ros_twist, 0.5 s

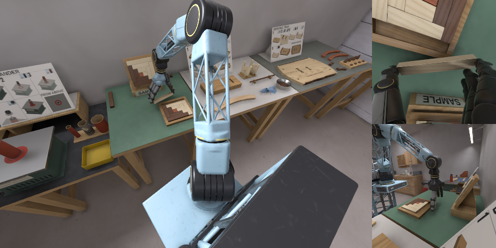R 735 -205 63, -2 14 -99, 3 99 14, 152, tips 0 -96 174, 30 101 173, 0 85 180, -30 86 180. Base. Camera -1 156 748, 48 -38 -79, -62 -78 0

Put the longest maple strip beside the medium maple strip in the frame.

twist: {linear: {x: -0.037, y: -0.102, z: -0.001}, angular: {x: -0.29, y: -0.46, z: -0.70}}
gripper: {position: 0.143}
thumb: {thumb_x: 0.000, thumb_y: -0.002, thumb_z: -0.001}
index: {index_x: 0.000, index_y: -0.002, index_z: 0.002}
middle: {middle_x: 0.000, middle_y: 0.000, middle_z: 0.000}
ring: {ring_x: 0.000, ring_y: 0.000, ring_z: 0.000}
cmd_vel: {linear: {x: 0.000, y: 0.000}, angular: {z: 0.000}}
